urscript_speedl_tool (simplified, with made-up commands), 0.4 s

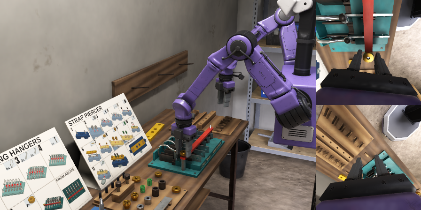R 321 585 1736, -3 100 5, 48 6 -87, 38. L 96 673 1364, 0 100 0, 78 0 -62, 38. Base. Camera 759, -1 32 95, 100 2 0

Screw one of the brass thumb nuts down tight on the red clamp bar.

right: speedl(in_tool([0.000, 0.000, 0.000, 0.00, 0.00, 0.00]), a=5)
right: rq_move(152)
left: speedl(in_tool([0.000, 0.000, 0.000, 0.00, 0.00, -0.94]), a=5)
left: rq_move(189)
set_base([0.000, 0.000, 0.000])
